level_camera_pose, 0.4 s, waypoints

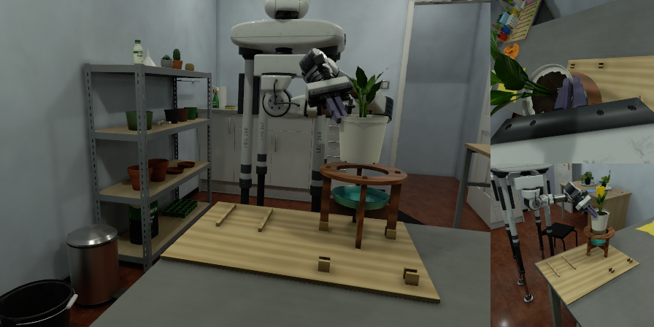R 240 68 864, 20 62 -76, -97 21 -8, 6. Camera 390, 0 22 98, 100 -2 0
R560517466520562424403521492006

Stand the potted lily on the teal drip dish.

R563519468521562425403522491000
